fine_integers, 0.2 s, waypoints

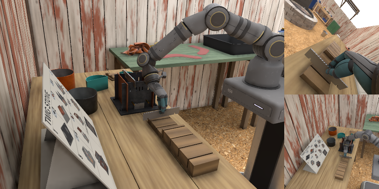R 499 -53 61, 0 17 -98, -1 98 17, 0, tips 13 36 104, 18 45 105, 6 46 105. Base. Camera 880 679 497, -34 -85 -41, -93 36 3
49900,-5318,6124,159,-31265,-2747,0,1331,3590,10393,1764,4486,10521,607,4562,10493,0,0,0

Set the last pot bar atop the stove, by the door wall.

49826,-5370,9024,177,-31261,-2750,0,1775,6690,8513,1555,2404,9369,428,3470,9886,11,-25,-1
